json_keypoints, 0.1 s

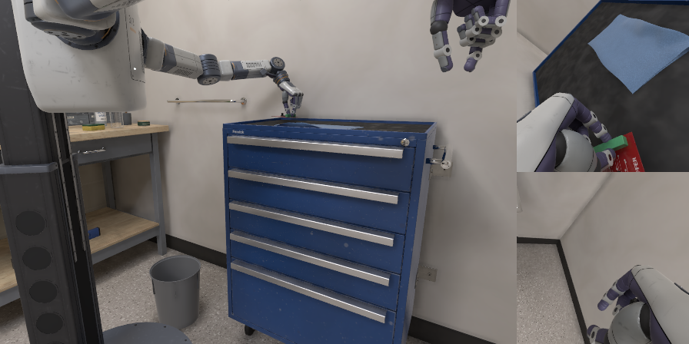R 665 -370 1111, 0 -9 -100, 100 -2 0, 11, tips 15 28 125, 15 65 126, 6 44 74, -10 40 66, -22 39 59. L 650 494 999, 0 0 -100, -59 80 0, 0, tips 14 -35 124, 18 -55 125, 6 -44 65, -10 -41 58, -22 -41 53. Base. Camera 282 -797 1057, 17 96 -23, 99 -17 0
{"right": {"points": [665.0, -359.1, 1230.4, 649.1, -369.7, 1110.9, 680.5, -370.4, 1110.9], "thumb": [15.4, 27.9, 124.7], "index": [14.9, 65.2, 125.6], "middle": [6.3, 43.6, 74.1], "ring": [-9.8, 39.8, 65.7], "little": [-21.7, 38.7, 59.5]}, "left": {"points": [649.3, 493.4, 1118.7, 643.8, 501.6, 998.7, 655.7, 485.5, 998.7], "thumb": [14.3, -34.5, 123.6], "index": [17.6, -55.3, 125.4], "middle": [6.5, -43.9, 65.1], "ring": [-9.6, -41.0, 57.5], "little": [-21.6, -41.0, 52.5]}, "base": [0.0, 0.0, 0.000]}

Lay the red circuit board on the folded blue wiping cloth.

{"right": {"points": [664.7, -359.4, 1230.5, 648.7, -370.0, 1111.0, 680.3, -370.7, 1111.0], "thumb": [15.4, 27.3, 124.2], "index": [14.4, 64.8, 125.5], "middle": [6.2, 43.8, 73.9], "ring": [-9.9, 40.0, 65.7], "little": [-21.5, 38.6, 59.5]}, "left": {"points": [654.5, 474.2, 1150.2, 648.9, 482.4, 1030.2, 660.8, 466.3, 1030.2], "thumb": [18.1, -54.3, 115.9], "index": [19.9, -34.7, 116.2], "middle": [6.5, -44.8, 62.6], "ring": [-9.7, -42.0, 55.8], "little": [-21.4, -41.5, 51.4]}}
